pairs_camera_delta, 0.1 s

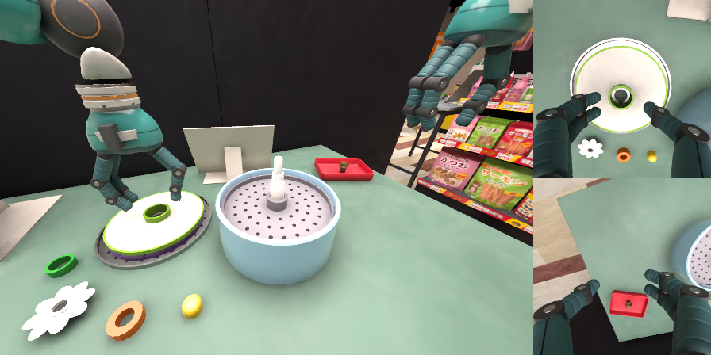R 268 -91 267, 0 86 51, -98 9 -16, 62, tips 0 -40 146, 12 39 147, -12 39 147. L -203 33 314, 0 87 50, 98 -10 16, 59, tips 0 39 145, 12 -37 146, -12 -37 147. Base. Head -11 30. Camera 250, 0 -87 -50

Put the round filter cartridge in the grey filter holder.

R: position x=+0 y=+0 z=+0 grip=+1 thumb thumb_x=+0 thumb_y=+0 thumb_z=+0 index index_x=+0 index_y=+0 index_z=+0 middle middle_x=+0 middle_y=+1 middle_z=+0 | L: position x=+0 y=+9 z=+5 grip=-2 thumb thumb_x=+0 thumb_y=-2 thumb_z=+0 index index_x=+0 index_y=+1 index_z=+0 middle middle_x=+0 middle_y=+1 middle_z=+0 | base forward=+0 left=+0 turn_left=+0.0 | head pan=+0.1 tilt=-0.1
